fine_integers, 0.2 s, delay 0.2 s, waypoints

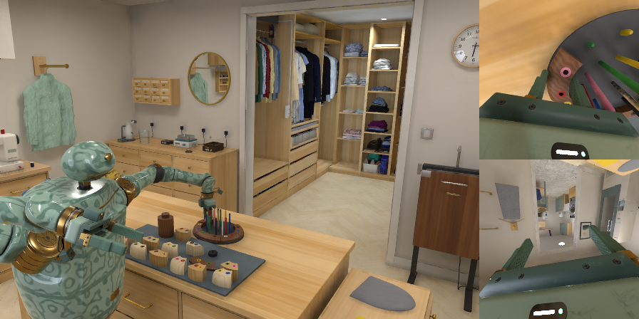R 401 -353 1296, 96 6 -29, -12 97 -21, 110. L 296 745 896, 1 2 -100, 61 -79 -1, 43. Base. Camera 767 -1069 1671, -16 96 -23, 99 17 1
40095,-35347,129625,-2633,18473,-1136,11000,29560,74451,89647,-29576,-10017,-231,4254,0,0,0

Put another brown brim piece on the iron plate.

40047,-35380,129633,-2738,18517,-1181,11000,29589,74464,89705,-29664,-10041,-62,5255,-23,29,-7
